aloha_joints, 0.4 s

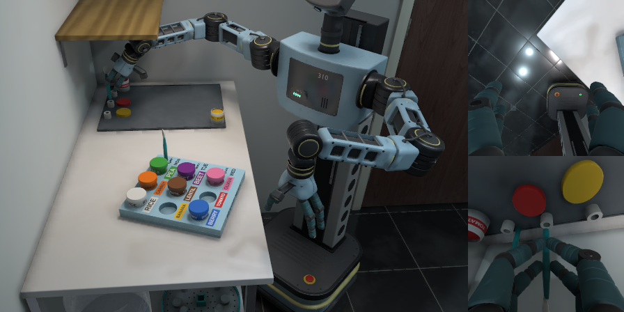R joints 77 104 -78 91 -112 64 139, 394 -710 923, 32 -47 -82, 83 56 0, 0, tips 19 -6 130, 19 7 131, -19 12 131, -19 -12 131. L joints 88 44 -74 85 -93 104 -50, 532 236 949, 0 0 -100, 0 -100 0, 112, tips 19 66 131, 19 -66 131, -19 -66 131, -19 66 131. Torso joints 607. Base. Camera 1218 635 1676, -61 -53 -58, -67 74 2
[1.538, 0.765, -1.294, 1.477, -1.620, 1.822, -0.869, 1.00, 0.019, 0.066, 0.131, 0.019, -0.066, 0.131, -0.019, -0.066, 0.131, -0.019, 0.066, 0.131, 1.337, 1.823, -1.366, 1.591, -1.963, 1.113, 2.427, 0.00, 0.019, -0.006, 0.130, 0.019, 0.007, 0.131, -0.019, 0.012, 0.131, -0.019, -0.012, 0.131, 0.607, 0.000, 0.000, 0.000]

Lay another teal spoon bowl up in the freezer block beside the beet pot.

[1.533, 0.767, -1.296, 1.479, -1.622, 1.817, -0.869, 1.00, 0.019, 0.066, 0.131, 0.019, -0.066, 0.131, -0.019, -0.066, 0.131, -0.019, 0.066, 0.131, 1.368, 1.920, -1.386, 1.875, -1.931, 1.082, 2.358, 0.00, 0.019, -0.004, 0.129, 0.019, 0.004, 0.129, -0.019, 0.006, 0.129, -0.019, -0.005, 0.129, 0.610, 0.000, 0.000, 0.000]
